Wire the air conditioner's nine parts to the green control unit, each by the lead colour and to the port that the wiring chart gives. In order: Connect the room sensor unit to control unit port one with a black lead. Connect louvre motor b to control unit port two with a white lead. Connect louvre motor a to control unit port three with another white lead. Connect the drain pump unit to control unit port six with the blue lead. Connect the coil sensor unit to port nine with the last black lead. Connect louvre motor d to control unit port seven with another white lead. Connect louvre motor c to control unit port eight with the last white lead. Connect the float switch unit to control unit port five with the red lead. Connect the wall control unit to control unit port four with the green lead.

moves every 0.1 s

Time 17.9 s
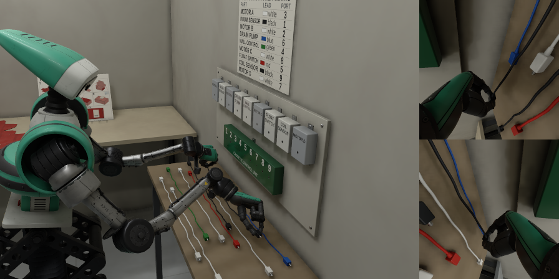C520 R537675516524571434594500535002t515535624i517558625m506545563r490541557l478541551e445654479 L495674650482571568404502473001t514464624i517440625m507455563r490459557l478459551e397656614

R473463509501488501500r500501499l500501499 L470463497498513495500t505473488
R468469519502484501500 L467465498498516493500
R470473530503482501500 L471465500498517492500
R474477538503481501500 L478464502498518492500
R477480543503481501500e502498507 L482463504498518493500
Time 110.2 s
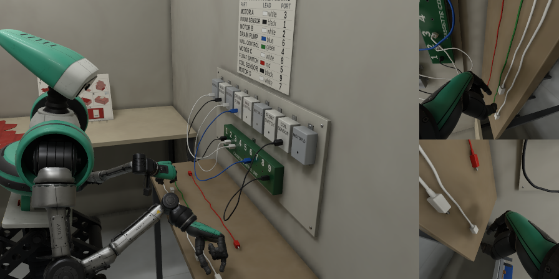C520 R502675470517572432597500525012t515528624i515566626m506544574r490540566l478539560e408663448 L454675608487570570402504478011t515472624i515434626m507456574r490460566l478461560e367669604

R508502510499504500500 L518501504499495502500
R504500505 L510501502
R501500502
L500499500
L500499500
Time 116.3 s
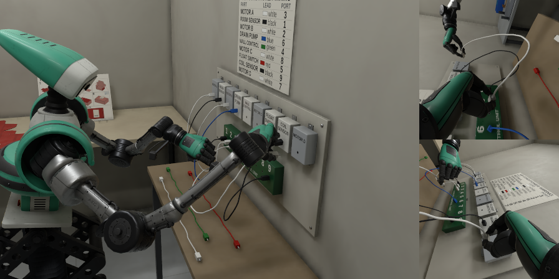C520 R540596489560565547484452586002t516535623i517559625m506545563r490543556l478541551e452625440 L502630548573567515459526587002t515466624i516442626m507455563r490457556l478459551e409647614

R519501507502495498500 L552506519499507500500
R517501506501496499500t504519493i503479491 L546506517499506501500
R514501504501497499500t503511496i501487495m500501499r500501499l500501500 L538505514499505501500
R510501503501497499500t503511497 L529504511499503500500
R507501503 L521503509500502500500
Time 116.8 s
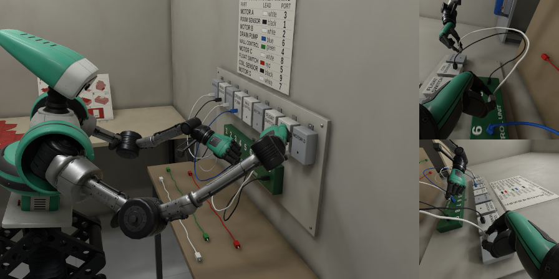C520 R548597492557562554476450583004t517534624i516558625m506546562r490544555l478542551e459620448 L525634555573568507468526591002t515466624i516442626m507455563r490457556l478459551e417638615

R505500502500499499500i501488495 L516501507500502500500
R505500502500499499500 L515501506500502500500t503479492i504521491m500500499l500499499
R504500501 L512501505t502488496i502513495r500499499
hold
hold
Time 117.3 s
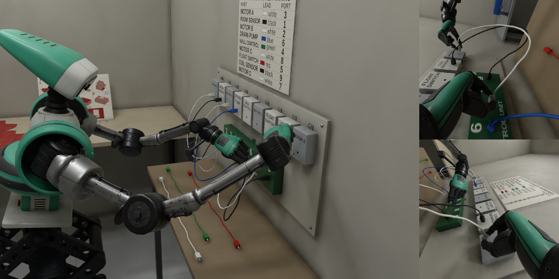C520 R550597493557561555474450583004t517533624i516558625m506546562r490544555l478542551e461618450 L530634558573568506470525592003t515466624i516442626m507455562r490457555l478458550e419635613

hold
Rt501513496i502489497m500499501
hold
R500500500500499500500
R502500501501497499500 L502500501499501501500
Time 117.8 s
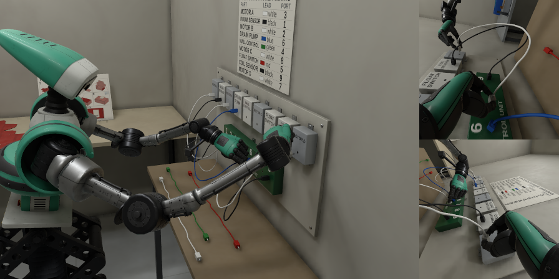C520 R550597493556561555473450582003t518534624i516559626m506545563r490544555l478542551e461618450 L530634558573568505470525592003t515466624i516442626m507455562r490457555l478458550e419635613

R504500501502495496500 L504500502499501502500
R505500502502496496500t500512496i502487496 L504499502499501502500
R504499501 L503499501
R503499501 L503499501
R503499501 L503499501
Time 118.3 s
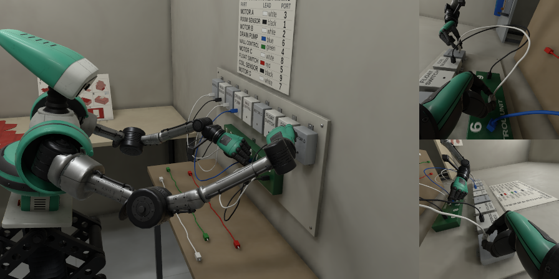C520 R552597494556558559468449580003t517534624i517559626m506545563r490544555l478542551e463616453 L532634558572570504470526592003t515466624i516442626m507455562r490457555l478458550e421633612

R503500501 L503500502
R503500501 L503500501
R504500501499500500500 L503500501501499500500
R504500501499499500500t500514495i502485494 L504501502
R504501501500499500500t500517494i502482493 L504502502500500500500t501485495i503515494
